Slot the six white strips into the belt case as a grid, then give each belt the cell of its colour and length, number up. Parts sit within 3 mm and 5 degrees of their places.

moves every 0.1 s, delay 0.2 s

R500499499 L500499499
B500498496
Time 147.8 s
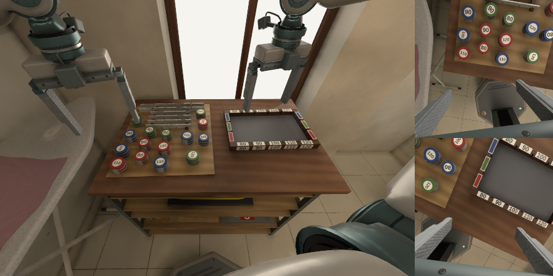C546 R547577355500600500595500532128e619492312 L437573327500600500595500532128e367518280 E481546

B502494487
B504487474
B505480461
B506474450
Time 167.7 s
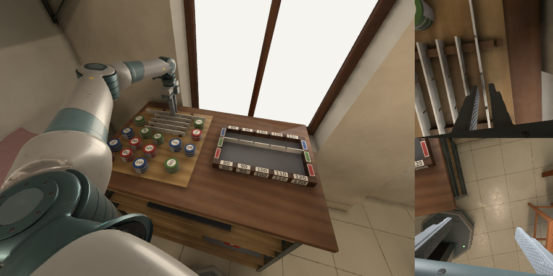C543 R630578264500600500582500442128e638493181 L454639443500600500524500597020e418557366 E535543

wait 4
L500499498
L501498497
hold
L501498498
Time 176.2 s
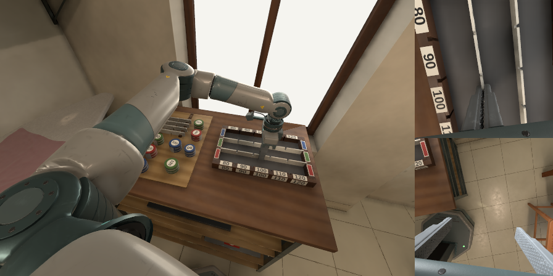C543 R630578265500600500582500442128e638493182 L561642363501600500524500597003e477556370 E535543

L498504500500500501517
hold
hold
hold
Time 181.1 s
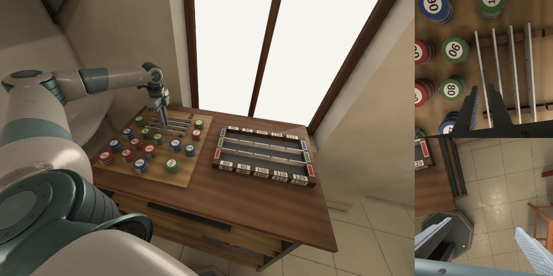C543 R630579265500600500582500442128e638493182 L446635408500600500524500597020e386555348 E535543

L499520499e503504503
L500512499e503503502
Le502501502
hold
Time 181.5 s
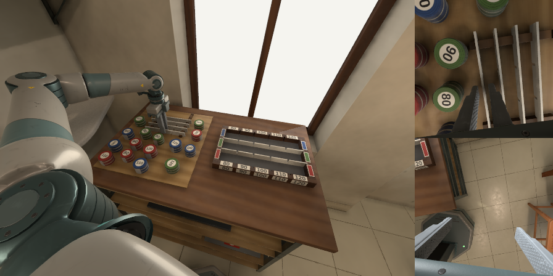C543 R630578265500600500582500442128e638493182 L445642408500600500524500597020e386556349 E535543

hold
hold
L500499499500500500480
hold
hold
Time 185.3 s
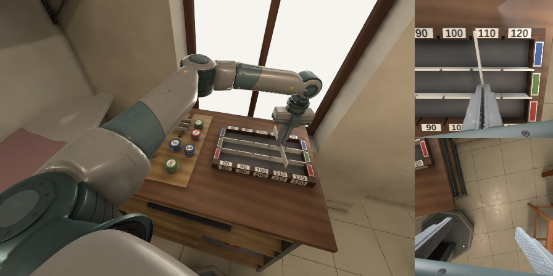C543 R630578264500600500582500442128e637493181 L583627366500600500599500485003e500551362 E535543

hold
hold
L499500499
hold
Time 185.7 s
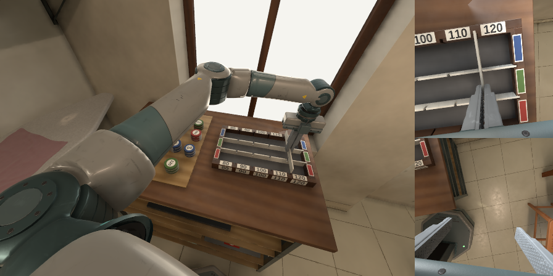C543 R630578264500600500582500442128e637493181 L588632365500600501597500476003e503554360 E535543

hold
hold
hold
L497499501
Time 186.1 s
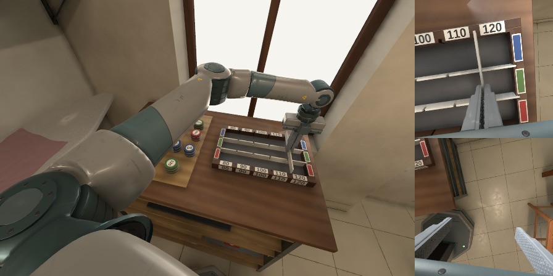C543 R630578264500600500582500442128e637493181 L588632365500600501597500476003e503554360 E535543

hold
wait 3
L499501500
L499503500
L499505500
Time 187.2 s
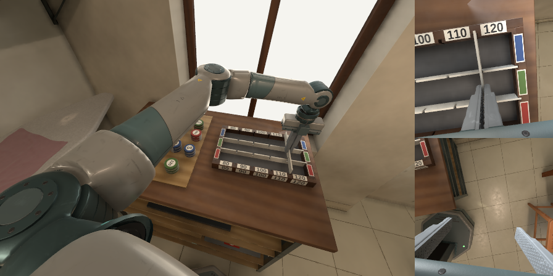C543 R630578264500600500582500442128e637493181 L588634365500600501597500476003e503555360 E535543

L498515499
L498515499
L498513500
hold
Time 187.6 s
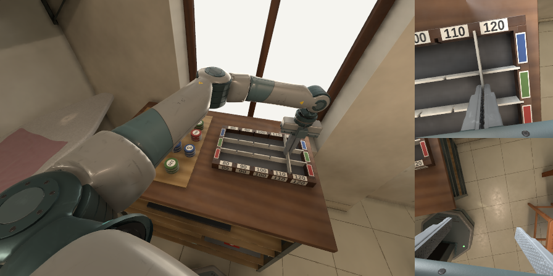C543 R630578264500600500582500442128e637493181 L588639365500600501597500476003e504558360 E535543

hold
hold
hold
L499501499500500500517
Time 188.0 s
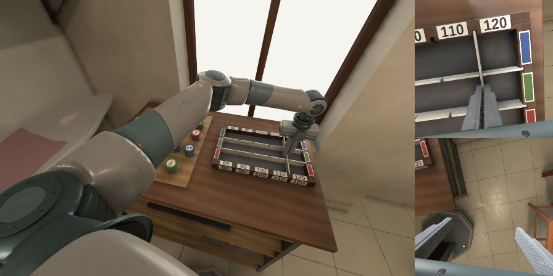C543 R630578264500600500582500442128e637493181 L588641365500600500597500476003e504559360 E535543

hold
hold
hold
L499489500
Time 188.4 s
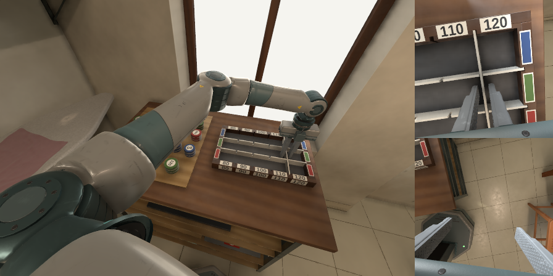C543 R630578264500600500582500442128e637493181 L588642365500600500597500476020e504560360 E535543

L499473500e501483500
L491461503500498500500
L477460507500494500500
L459469514500488500500
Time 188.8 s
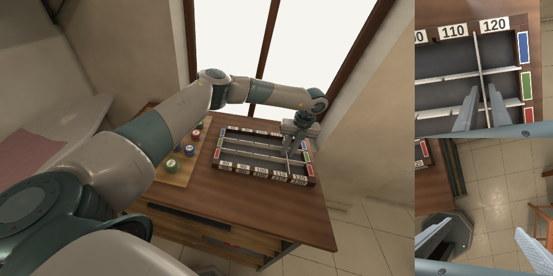C543 R630578264500600500582500442128e637493181 L588636365500600500597500476020e503556360 E535543

L443482520500483500500
L433492524499479500500
L428497525499478500500
L427498525499477500500
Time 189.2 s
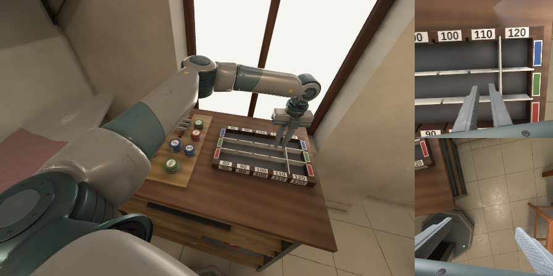C543 R630578264500600500582500442128e637493181 L573629371500600501600500491020e488550367 E535543

L427499524500477500500
L427499525500477501500e434497509
L426499525499477501500e434496505
L427499525499477501500
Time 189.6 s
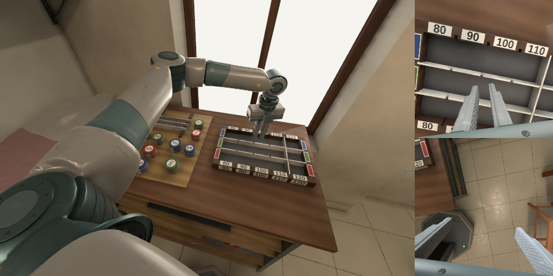C543 R630578264500600500582500442128e638493181 L551628379501600501599499517020e466550372 E535543

L427499525499476500500
L427499524500476500500
L427499525500477500500
L427499525500477501500
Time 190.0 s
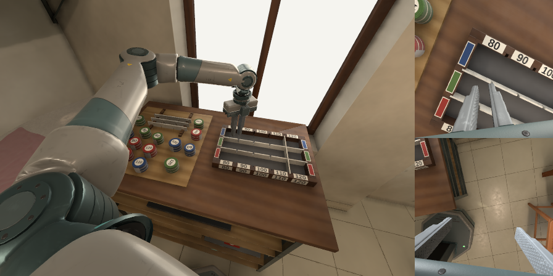C543 R630577264500600500582500442128e637493181 L528627387501600500591499542020e444548372 E535543

L427499525500477501500e443499488
L427499525500477501500
L427499525500477500500
L427500525500477500500
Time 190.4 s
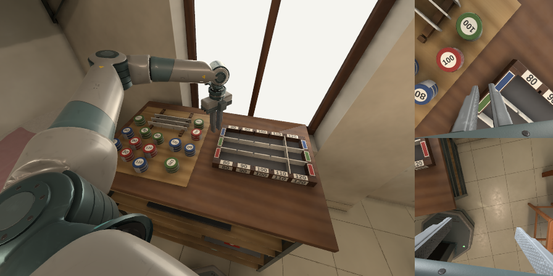C543 R630578264500600500582500442128e638493181 L505628396500600500578499563020e425548368 E535543

L428500525500477500500
L428499525500476501500
L428499525500476501500
L427499525500476501500e463501480
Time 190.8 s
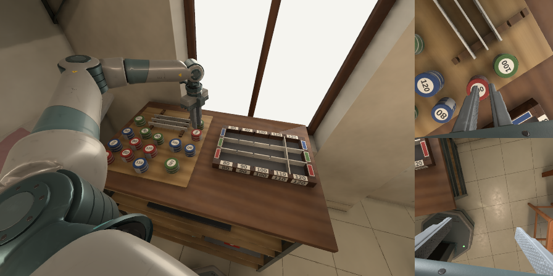C543 R630578264500600500582500442128e638493181 L483628404501600500559499581020e408550362 E535543

L427499524500477500500
L433501523500479500500
L443506519500481500500
L459508514500486501500
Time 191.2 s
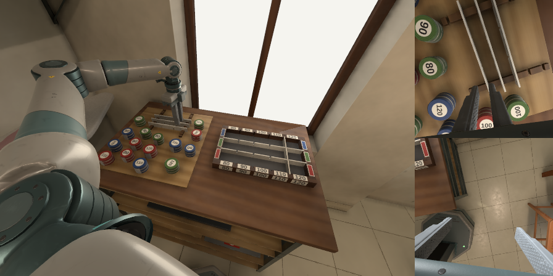C543 R630578265500600500582500442128e638493181 L460628412501600500536500593020e396551356 E535543

L476506508
hold
hold
hold
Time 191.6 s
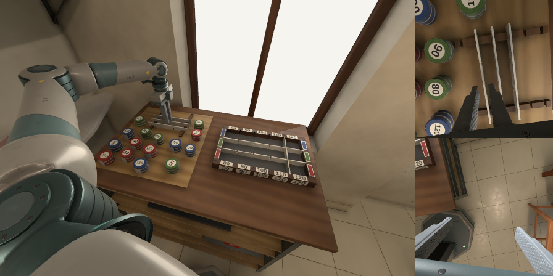C543 R630578265500600500582500442128e638493181 L450631416500600499525501597020e393553353 E535543

L500499498
L499500499
L495506500
L492513501
L492520501
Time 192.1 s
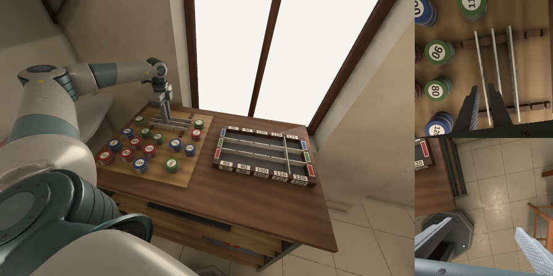C543 R630578265500600500582500442128e638493182 L449631416500600500525500597020e393553353 E535543

L495524500
L497524500
L499519499
L500512499
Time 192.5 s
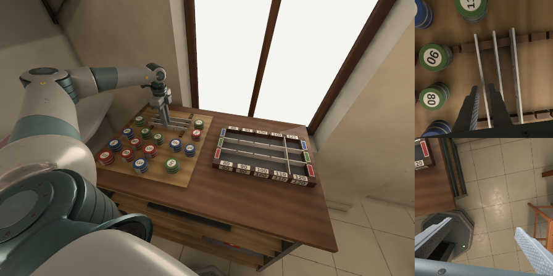C543 R630578265500600500582500442128e638493181 L447638417500600500525500597020e393555353 E535543

hold
hold
hold
hold
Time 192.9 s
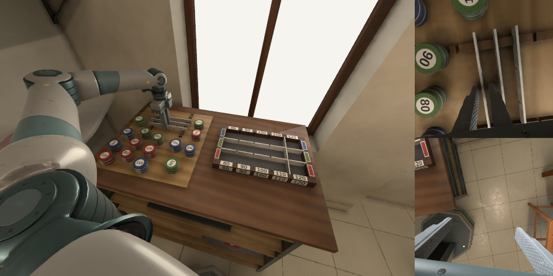C543 R630578265500600500582500442128e638493182 L447642417500600500525500597020e393556354 E535543

hold
hold
L501499498
hold
L501499498
L501498498
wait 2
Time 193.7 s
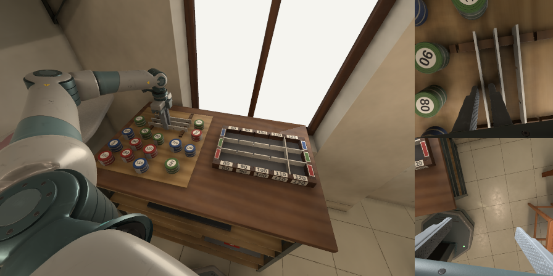C543 R630578265500600500582500442128e638493182 L447642417500600500525500597020e393556354 E535543

hold
L500499499500500500480
hold
hold
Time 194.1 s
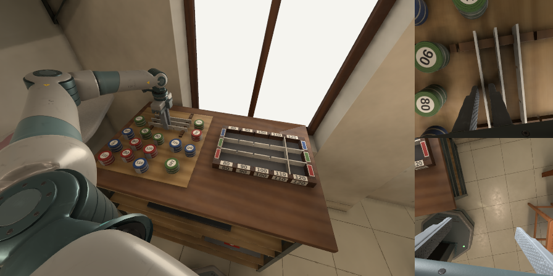C543 R630578265500600500582500442128e638493182 L447642416500600500525500597003e393556354 E535543

hold
L500492499
L500479499
L502466498501501500500
L505460497501503500500
L516463493500507500500e504489502
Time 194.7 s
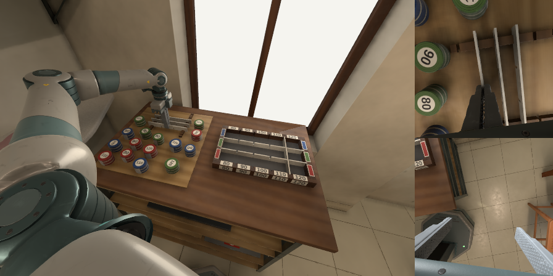C543 R630578265500600500582500442128e638493181 L447639416500600500525500597003e392555353 E535543

L532471486500513500500e512489508
L550480480500518500500e521491514
L562489476500522500500e527492517
L568494473500524500500
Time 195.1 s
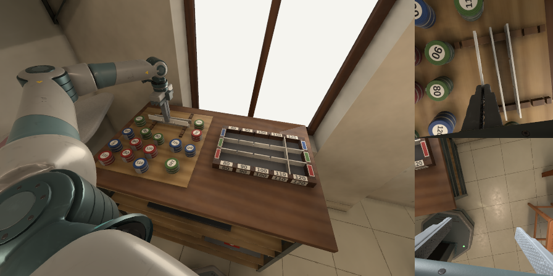C543 R630578265500600500582500442128e638493182 L453628414500600500533500594003e394552354 E535543

L571497472500525500500
L571498472500525500500
L571499472500525500500
L571499472499524499500e548495521
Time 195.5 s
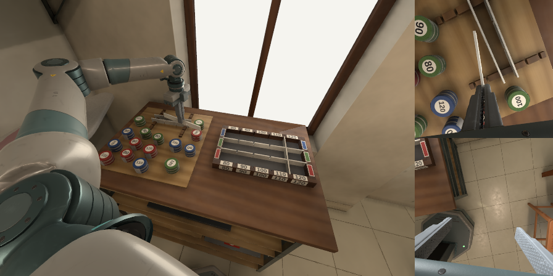C543 R630578265500600500582500442128e638493182 L474626406500600501556500583003e405550361 E535543

L571499472499524499500
L571499471500524499500
L571499472500525500500
L571499472500525500500
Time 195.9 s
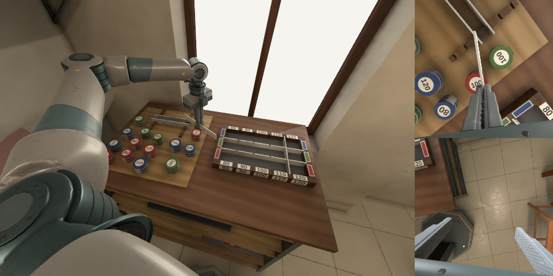C543 R630578264500600500582500442128e638493181 L497626398500600500576500565003e420548367 E535543

L571499472500525500500e563498513
L571498472500525499500e564497510
L571498472500525499500
L570499472500524499500
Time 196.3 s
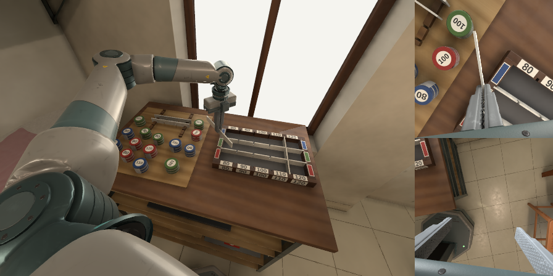C543 R630578264500600500582500442128e638493181 L519626389499600500591501541003e440548371 E535543

L571499472500524499500
L570500472500524499500
L571499472501525499500
L569500473501524499500e570501490
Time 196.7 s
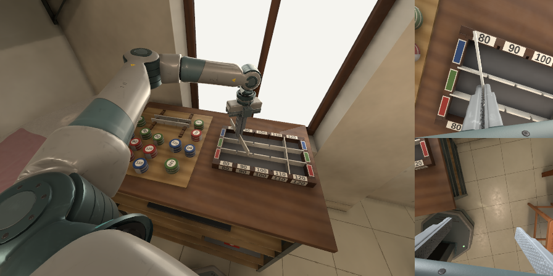C543 R630579264500600500582500442128e638493181 L542626380500600500599500515003e461548372 E535543

L566502474501523499500
L555508478500521500500
L537515485500517499500
L520518492500512499500
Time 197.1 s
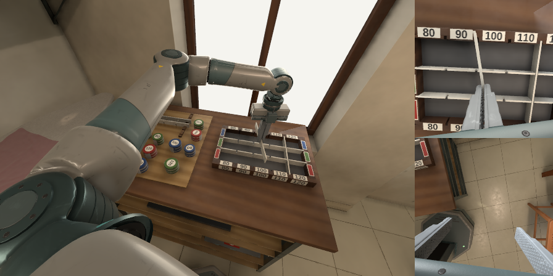C543 R630578264500600500582500442128e637493181 L564626372500600500599500489003e481548369 E535543

L507514497
hold
hold
hold
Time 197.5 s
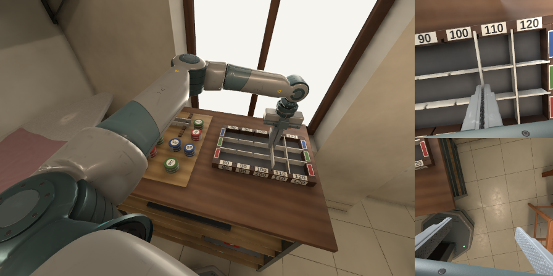C543 R630578264500600500582500442128e637493181 L571631369500600500597500476003e486551367 E535543

hold
hold
L498499500
L497499500
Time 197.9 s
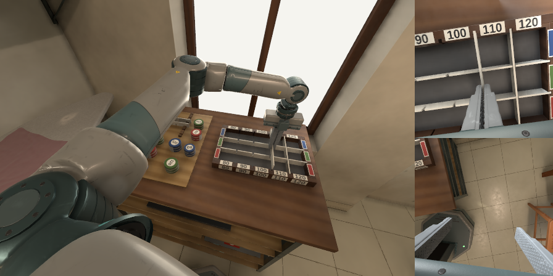C543 R630578264500600500582500442128e637493181 L571631369500600500597500476003e486551367 E535543

hold
hold
hold
L499501500
L499503500
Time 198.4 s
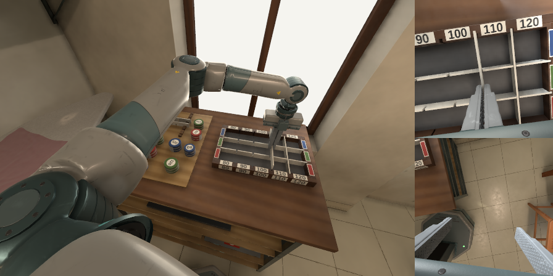C543 R630578264500600500582500442128e637493181 L571631369500600500597500476003e486551368 E535543

L499506500
L499507500
L499509500
L499511500
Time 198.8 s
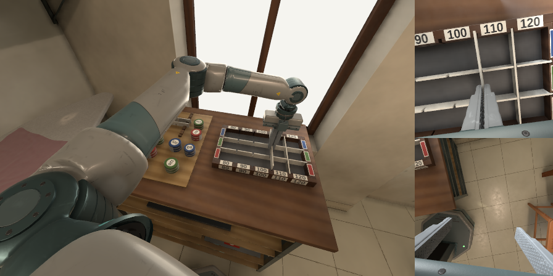C543 R630578264500600500582500442128e637493181 L571633369500600500597500476003e486552368 E535543

L498514499
L498515499
L499515500
L499512500
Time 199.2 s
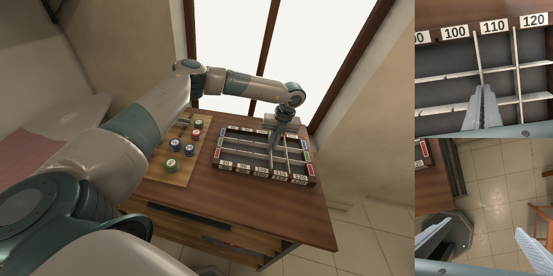C543 R630578264500600500582500442128e637493181 L571638369500600500597500476003e487555367 E535543

L499508500
hold
hold
L498502500500500500517
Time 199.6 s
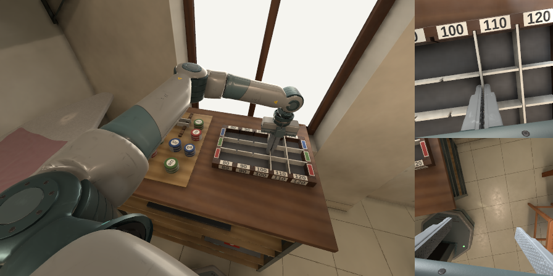C543 R630578264500600500582500442128e637493181 L571640370500600500597500476003e487556368 E535543

hold
hold
L499499499
L499495499
L499481499
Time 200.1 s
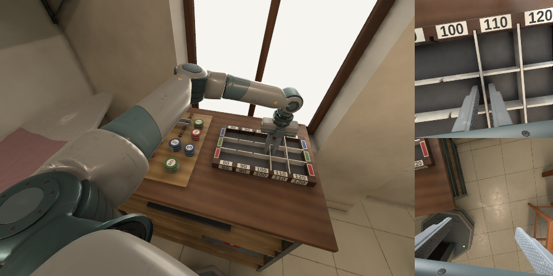C543 R630578264500600500582500442128e637493181 L571641369500600500597500476020e487557367 E535543

L497466501
L486460506500495500500
L471464512500490500500
L454476520500484500500
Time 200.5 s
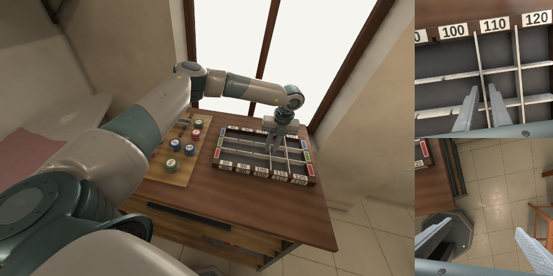C543 R630578264500600500582500442128e637493181 L571635370500600500597500476020e485553368 E535543

L441487526500479500500
L434495529500477500500e441494510
L432498530500475500500
L432499530500475500500
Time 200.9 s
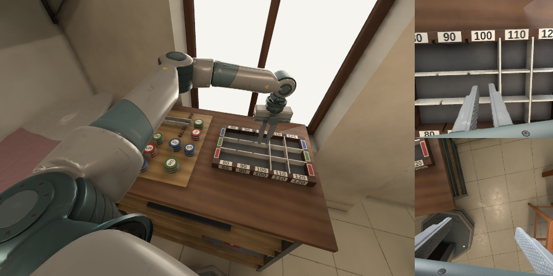C543 R630578264500600500582500442128e637493181 L557628376501600501600500493020e469549371 E535543

L432499530499475500500
L431499530499475501500
L431499530500475501500
L431499530500474501500e445500494
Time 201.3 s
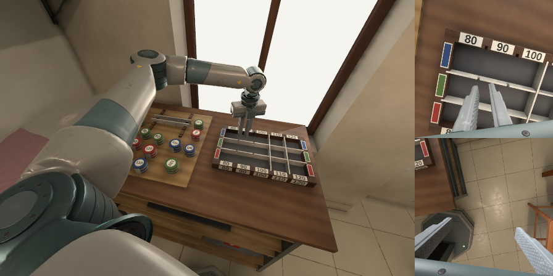C543 R630578264500600500582500442128e638493181 L536628386501600500598499521020e449549372 E535543

L432499530500474500500e447499492
L432499530500475500500
L432499530500475500500
L432500529500475500500
